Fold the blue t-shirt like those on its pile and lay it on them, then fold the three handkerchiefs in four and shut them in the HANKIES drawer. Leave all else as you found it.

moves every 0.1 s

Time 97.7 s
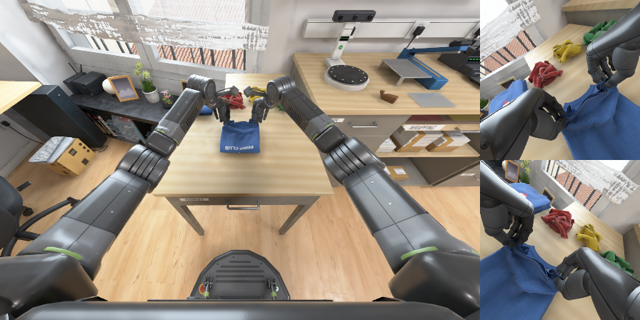C553 R516623393485598487483510598000t516544622i521557625m504555624r488553622l473555609e566581306 L484623393515598487483490402000t516457622i520441625m504442624r488445622l472443609e440586305 E500549

R501501502 L500502502
R501503504498500499500 L501503505499500500500
R501504505498500499500 L502504506498500500500
R500504505498500500500 L502504506498500500500
R502504505498500500500 L501504506498500501500
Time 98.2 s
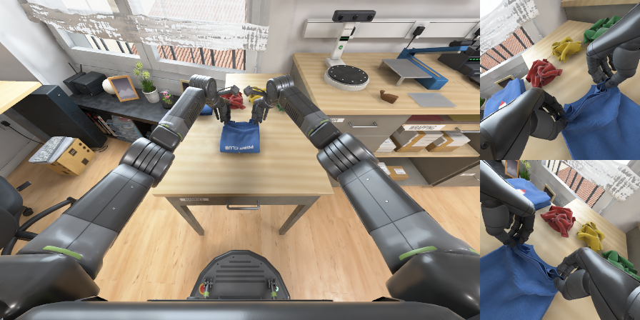C554 R517625396485598484483514598000t516544622i521557625m504555624r488553622l473555609e561578308 L484625396515598484483487402000t516457622i520441625m504442624r488445622l472443609e445581307 E500549

R501505505 L502505506498500501500
R501504505498500499500 L502504506498500500500
R501503504 L501504504498500500500
R500502502t501508497m500499499 L500501502
R501500500t501506498i500494498m500499500 L499499500501499501500
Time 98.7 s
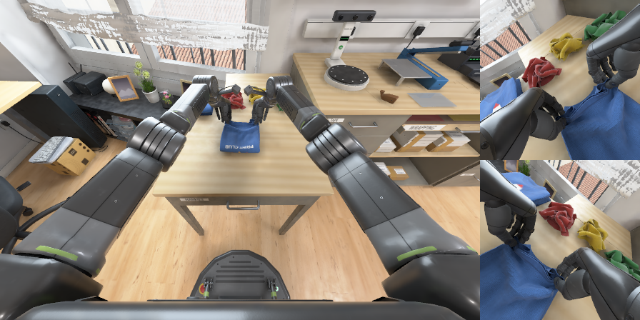C554 R517628399486597481483517597000t516544622i521557625m504555624r488553622l473555609e553573309 L485628399515597480483483403000t516457622i520441625m504442624r488445622l472443609e455568310 E500549

R500498499501500500500t501505499i500495498 L499498499502499500500
R500497499502500500500t500502500i500496499m500501500r500501500l499502500 L498497499502500500500t501494498i500506498m500501500r500499500l500499500
R500497499502500500500t500495502i499500500m500503501r500505500l499505500 L499497499502500500500t500504501i500501500m500498501r500495500l500495500e491504500
R501497499502500500500t499489502i500504500m500506501r500508500l500506500 L500496499502500500500t499510502i501497500m500496501r500493500l500493500e489503499
R500497499502500501500i500503500m500504501r500506500l500506500 L499497497502500500500t499511503e490505499
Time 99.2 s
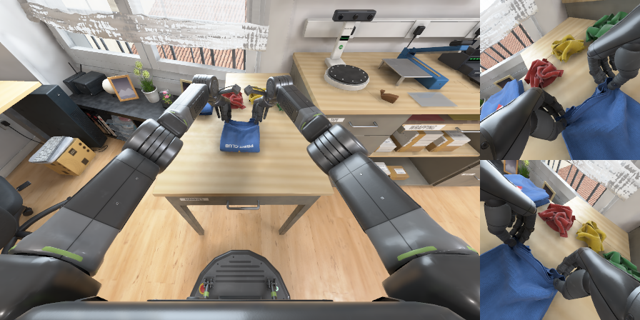C554 R517627399486598483483514597003t515540624i521558625m504558625r488557622l472559609e554574309 L485627400514598483483486402004t515460623i521441625m504440625r488441622l472439609e451571310 E500549

R500497499502500501500t500489501i500507500m500507500r500508500l500508500 L500496498502500499500t500512502i500494501m500495501r500494500l501494500e494505499
R500496499502500500500t500496500i500502500m500502500r500503500l500504500 L500497498502500499500t500506500i500497500m500498500r500497500l501498500e496504499
R500497499502500500500t500494500i500506500m500506500r500507500l500507500 L500498498502500499500t500506500i500495500m500495500r500495500l500495500
R500496499503500501500t500498500i500502500m500502500r500502500l500502500 L499497499502500500500t500501500i500499500m500499500r500499500l500499500
R500498499t500494500i500506500m500506500r500506500l500506500 L499497499502500500500t500505500i500495500m500495500r500495500l500494500
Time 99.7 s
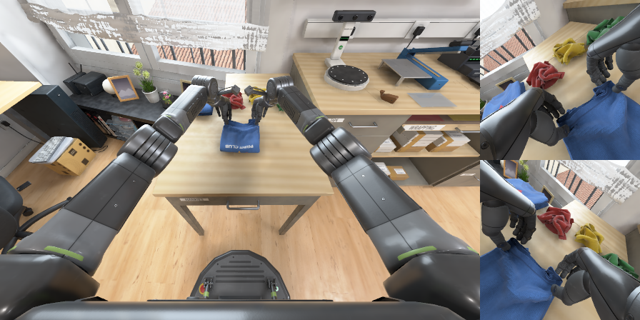C554 R517626400485598487482510598021t515529624i521565625m504565625r488566622l472568609e557576309 L485626401515598487483489402023t515472624i521435625m504434625r488434622l472432609e447574309 E500549

R500498499502500500500 L501497499502500499500l500496500
R500497499 L500498498
hold
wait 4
L499498498
hold
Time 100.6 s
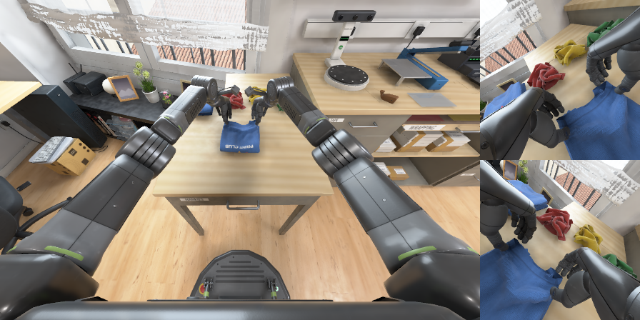C554 R517626400485598489482509598029t515525624i521569625m504569625r488570622l472571609e558576308 L485626401516598488483491402029t515476624i521431625m504431625r488431622l472428609e446575309 E500549

hold
hold
R498494498502498499500t500498500i500502500m500502500r500502500l500502500 L499492496502500502500t500502500i500498500m500498500r500498500l500498500
R497490497504494498500t500497500i500503500m500503500r500503500l500503500 L497484494504500503500t500503500i500497500m500497500r500497500l500497500
R495486495505491497500t500496500i500504500m500504500r500504500l500504500 L494478492506501504500t500504500i500495500m500495500r500495500l500495500
R493485494506489497500 L493475490507502505500i500497500m500497500r500497500l500497500
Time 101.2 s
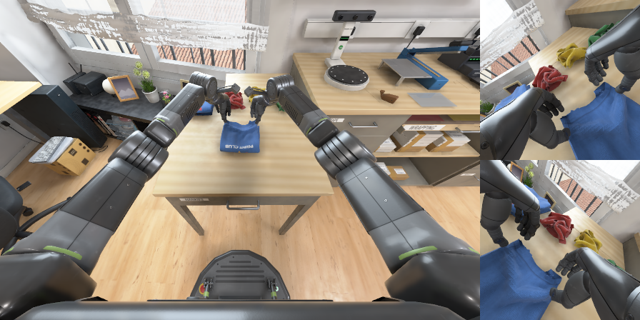C554 R516623400488599492475505597034t515522624i521572625m504572625r488572622l472574609e560577308 L483621400512599493483496402035t515478624i521428625m504428625r488428622l472426609e439578308 E500549

R492489494506488497500t500496500i500504500m500504500r500504500l500504500e506499501 L491477488506506504500t500504500i500496500m500496500r500496500l500496500
R491495493505487497500i500502500m500502500r500502500 L490480487504511503500r500498500l500498500
R489498492503486497500t500496500i500504500m500504500r500504500l500504500 L487483486501515502500t500504500i500497500m500496500r500497500l500497500
R487499490502486498500i500502500m500502500r500502500 L486483485501517501500m500498500
R484500488501486498500t500496500i500504500m500504500r500504500l500504500 L484483484501517501500t500503500i500497500m500497500r500497500l500497500
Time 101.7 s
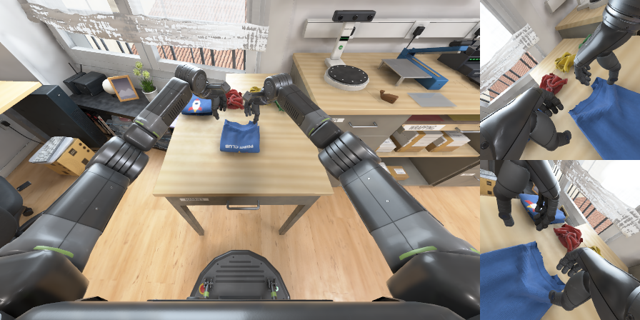C553 R511620397494600498453499588044t515517624i521577625m504577625r487577622l472579609e562578308 L477611393506600499463501407044t515483624i521424625m504423625r488423622l472421609e427580305 E500549

R483500486501486498500i500502500m500502500r500502500l500502500 L483484482500517502500
R483501485501485498500t500495500i500504500m500504500r500504500l500504500 L482485481500517502500t500503500i500497500m500497500r500496500l500497500
R485502486501486498500t500498500i500502500m500502500r500502500l500502500 L481486480501516501500
R486502488501486499500t500496500i500505500m500504500r500505500l501504500 L478488478501516501500t500504500i500497500m500497500r500497500l500497500
R489503490502486499500t501498500i500502500m500502500r500502500l501502500 L477490477500516501500t501502500
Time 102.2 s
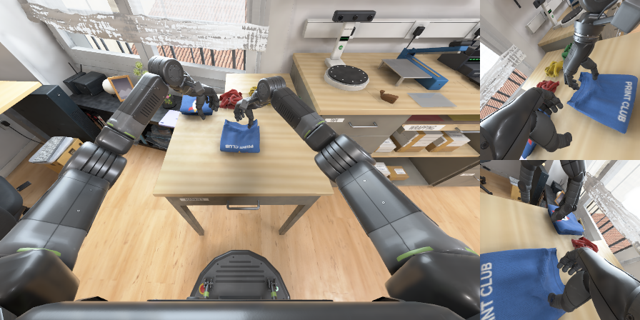C553 R503622390498600499432500573053t514513624i521581625m504581625r487581622l472584609e560579307 L467604384503600500437501422051t514486624i521420625m504420625r488419622l472417609e414580301 E500549

R493510492501489499500t501496500i500503500m500504500r500504500l500503500 L476492476500517502500t501503500i500496500m500497500r500497500l500497500
R496518494501493499500i500502500m500502500 L475493475501516502500i500498500r500498500
R498521496t500498500l500501500 L478496477500513501500t500503500i500497500m500497500r500497500l501497500
R499519498500499500500 L483498482500510501500
R500510499 L492498490500506501500i500499500r500499500
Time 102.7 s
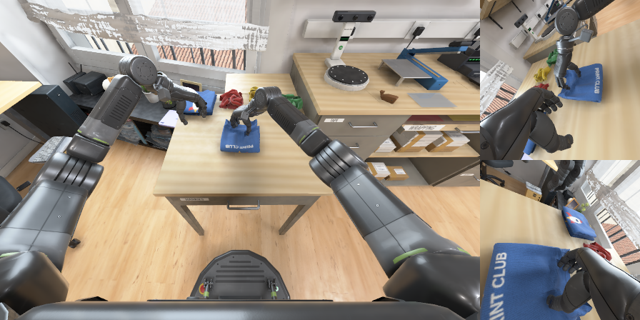C553 R500630388500600500424500564060t515509624i521584625m504584625r487585622l472587609e558583306 L456601372500600501419501441059t515490624i521416625m504416625r488415622l473413609e404581295 E500549

hold
L501499499
Le499497501
hold
hold
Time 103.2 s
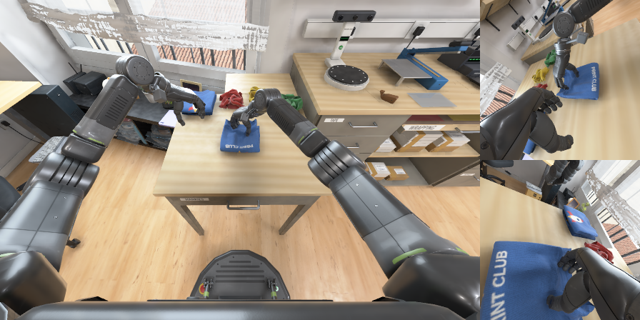C553 R500631388500600500424500564060t515509624i521584625m504584625r487585622l473587609e558583306 L455601372500600500418500442060t515491624i521416625m504415625r488415622l473413609e402580295 E500549

hold
hold
R502500499 L502499499
Ri499500501 L503499500
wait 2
Rt500500501
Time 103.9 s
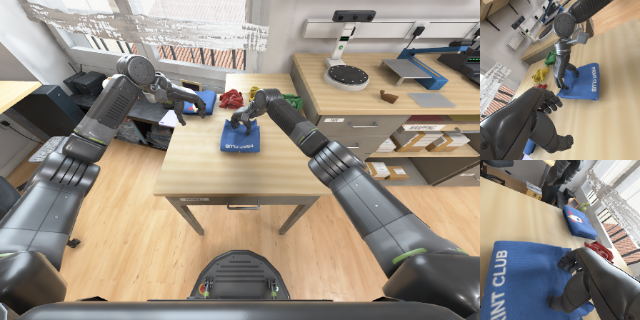C553 R501631388500600500424500564060t515510625i520584626m504584625r487585622l473587609e558583306 L455601372500600500418500442060t515491624i521416625m504415625r488415622l473413609e403580295 E500549

hold
hold
R501500495t499500500i500500499 L499498495500503500500i500499500r500499500
R501500490500499500500t500502500m500499500r500495500l500496500 L497498491500507501500t500502500m500499500l500499500
R501500485t501508499i500497500m500497500l500495500 L494499486499510502500
R500500482t502514498i500494500m500495499r500494500l500495500 L493499483499512503500t500502500i500498500m500498500r500498500l500498500
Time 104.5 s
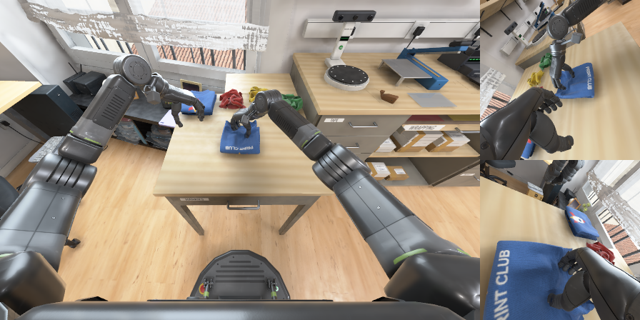C553 R501631384500600500423500564053t515514625i520583625m504582625r487581622l473582609e561585305 L453601368498600499413498451062t515492624i521415625m503415625r488414622l473412609e401580294 E500549

R500500480t501510499m500495499r500496500l500497500e517508494 L492499482499514504500
R500499480500499500500t501505500i501495500m500495500r500494500l500495500 L493498483499514503500t500502500i500498500m501498500r500498500l500499500
R500500480i501497500m500495500r500494500l500494500 L493498483499514503500
R500500481t500499500r500494500l500494500 L493499482499513503500t500502500i500498500m500498500r500498500l500499500
R500499481i500498500m500497500r500495500l500495500 L494499482499513503500
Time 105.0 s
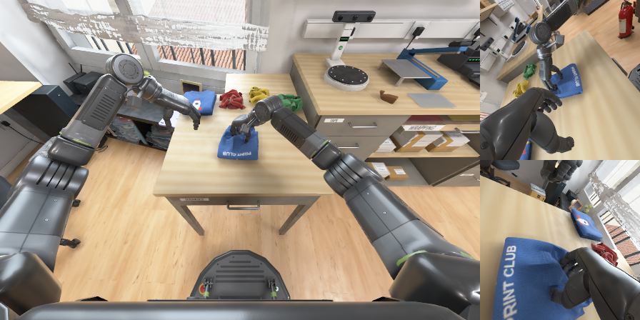C553 R500631375501600500423500563039t515522624i521578625m504575625r487573622l472575609e569590302 L449601359492600500404492475067t515494624i521412625m504412625r487412622l473410609e398580292 E500549

R500500481i500498500m500498500 L495499483499513503500t500502500i500498500m500498500r500498500l500498499
R501500481500499500500t500498501l500498500 L496499483499514504500
R501499481r500498500 L496499482499514503500t500502500i500498500m500498500r500498500l500497499
R501499481l500499500 L497499482499513503500t500502500
R500500481500499501500i500499500m500498500l500498500 L498499482499513503500t500502500i500498500m500498500r500498500l499496499
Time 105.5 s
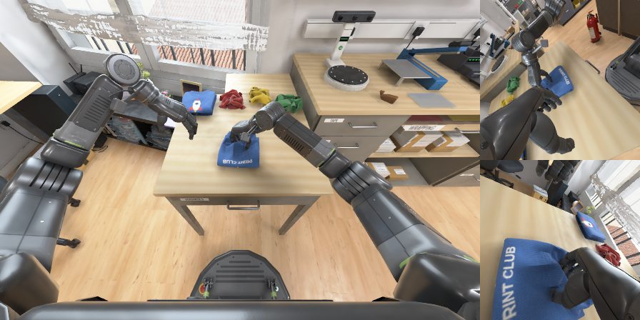C553 R500631365500600501422500563039t514521624i521576625m504574625r487569622l472572609e575593298 L446602350486599501401486499071t515496624i521410625m504410625r487409622l473408608e396579291 E500549

R500500481t501500500r500499500 L499499483499514503500t500502500l499497499
R500500482i500499500 L499499483499514503500t500502500i500498500m500498500r500498500
R500500481i500499500r500499500l500499500 L500499483501513505500m500499500
R500500481t501500500 L501499482502512506500m500499500e494494498
R500499481500499500500i500499500 L502500481503511507500e492492497
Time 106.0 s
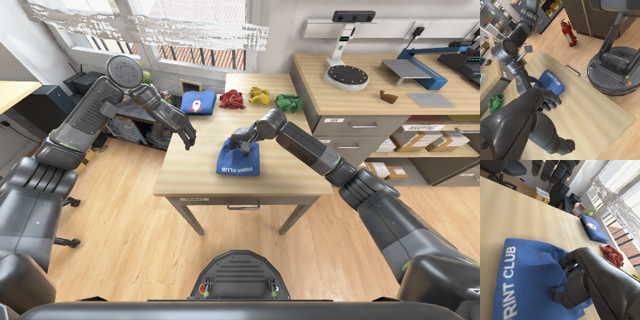C553 R500631356500600501421499562037t514522624i521575625m504572625r488568622l472570609e580597295 L445602342479598507405478523075t515498624i521408625m504408625r487407622l472406608e394578290 E500549

R500500481r500499500 L502500482503511507500t500501500m500499500l500499500e492491497
R501500481i500499500 L502501482503511507500e494493497
R500500481499499500500m500499500l500499500 L502501482503511507500i500499500r500499500e494493497
R500500481 L501502482504511507500e494494497
R500500482i500499500 L501502482504511507500t500501500m500499500r500499500e494493497
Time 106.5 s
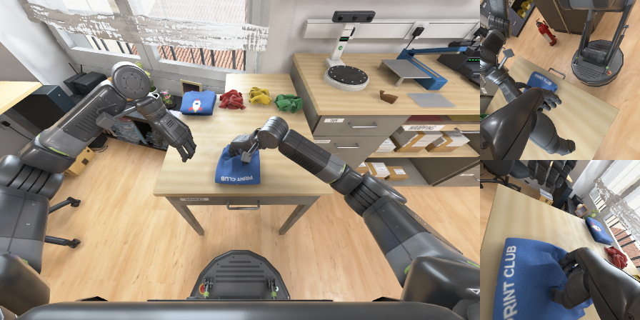C553 R500632347500600500421500561036t514522624i521575625m504571625r488567622l472569609e584599292 L445603333469593519415464539077t515499624i521407625m504407625r487407622l472407608e390574288 E500549

R501499482 L502503482504511508500e495493498
R500499481500499500500t501500500 L502503482504511508500r500499500l500498499e495492498
R500500481 L502504482503511507500e496494498
R500500482 L501504482503511507500i500499500m500499500e496493498
R500500481i500499500 L501504481504511507500e497495499
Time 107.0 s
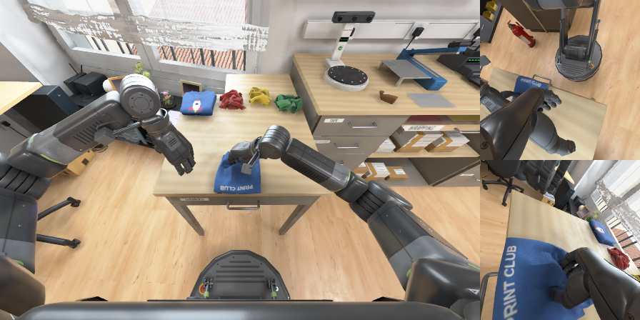C553 R499632338500600500420500560035t514522624i521574626m504571625r488567622l472569609e587601289 L446605325462587532431450552079t515500624i521407625m504406625r487406622l473407608e387571287 E500549

R500500482 L501504482504511507500e498498499
R500500484500499500500 L501503485503509506500e499498500
R500499488r500499500 L501502489502506504500e499495500
L500501494501503502500
R501500498 L500499498500501501500
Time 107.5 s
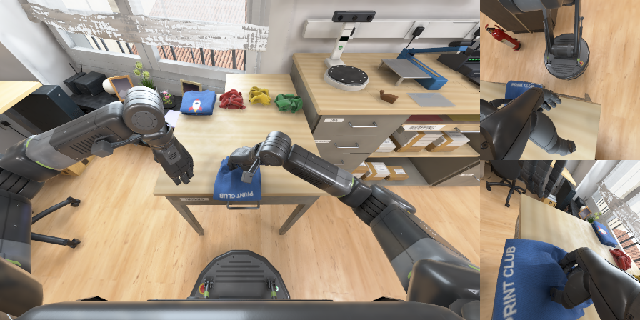C553 R499631332500600500420500559035t514523624i521574626m504571625r488567622l472569609e588602287 L445606320459582541442442557079t515500624i521406625m504406625r487406622l473407608e386569286 E500549

R501500499
L501499499
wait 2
R501499498t501496501i500502500m500503501r500505500l500504500
R501500496t501497501i500501500r500506500l500505500
R501500495t500491500i500506500m500509500r500513500l500513500
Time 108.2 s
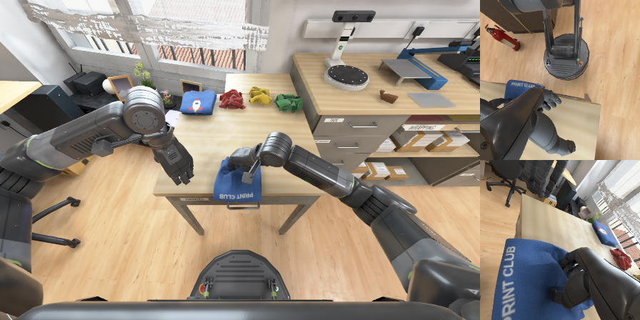C553 R500631331500600500420500559038t515521625i521575626m504573626r488571622l472573610e589602286 L446606319459582540442443558079t515500624i521406625m504406625r487406622l473407608e386569286 E500549

R501500496t500497500i500500499m500503500r500506500l500506500
R501500496t501491500i500505500m500506500r500508500l500508500
R501500496t501495500i500501500m500501500r500502500l500501499
R501500496t501489500i500508500m500507500r500507500l500507500
R501499496t501494500i500503500m500501500r500501500l500501500
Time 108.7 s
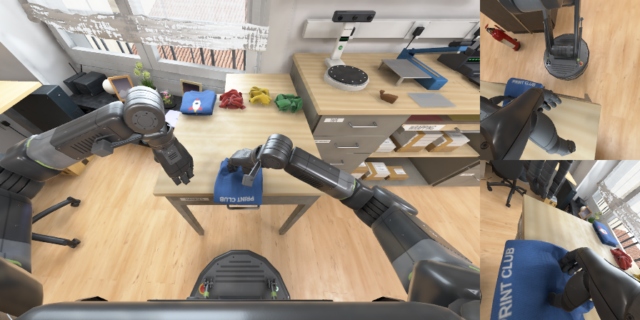C553 R500631329500600500420500559053t515513624i521581625m504581625r487582622l472584610e589603286 L446606319459582540442443558079t515500624i521406625m504406625r487406622l473407608e386569286 E500549

R501499495t501489500i500508500m500506500r500506500l501506500
R501500495t501493500i500504500m500502500r500502500l501501500
R501500496t501491499i500507500m500505500r500504500l500504499
R501499496t500493499r500503500
R501499496
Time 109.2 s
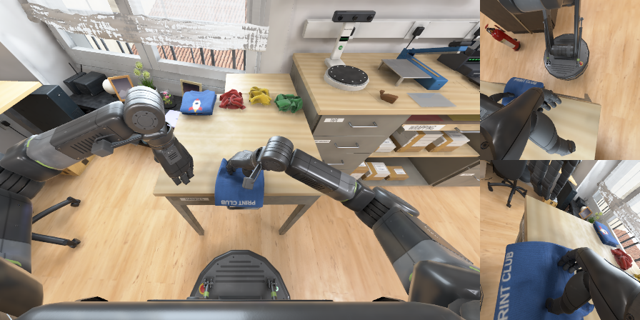C553 R500631327500600500420500559069t515503624i521589625m504586625r487586622l472588609e590603285 L446606319459582540442443558079t515500624i521406625m504406625r487406622l473407608e386569286 E500549

R500499496t500499500m500499500r500499500l500499500
Rt500508501i500496500m500497500r500494500l500495500
Rt500515500i500492500m500496499
Rt501519500i500490500m500495499
Rt501513500m500495500r500496500l500497500
